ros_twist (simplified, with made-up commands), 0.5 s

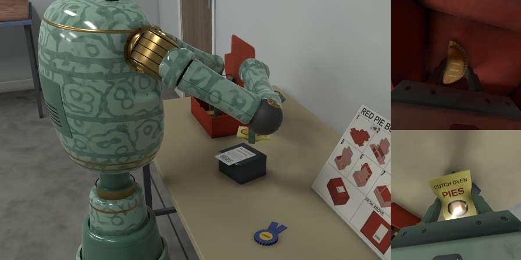R 412 -182 927, 1 0 -100, -70 -71 -1, 69. L 571 276 798, -1 1 -100, -27 -96 -1, 50. Base. Camera -508 -1329 1638, 47 77 -43, 85 -53 -2

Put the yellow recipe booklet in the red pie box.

right_twist: {linear: {x: 0.000, y: 0.000, z: 0.000}, angular: {x: 0.00, y: 0.00, z: 0.00}}
right_gripper: {position: 0.068}
left_twist: {linear: {x: 0.001, y: 0.001, z: 0.023}, angular: {x: 0.00, y: 0.01, z: 0.00}}
left_gripper: {position: 0.067}
cmd_vel: {linear: {x: 0.000, y: 0.000}, angular: {z: 0.000}}
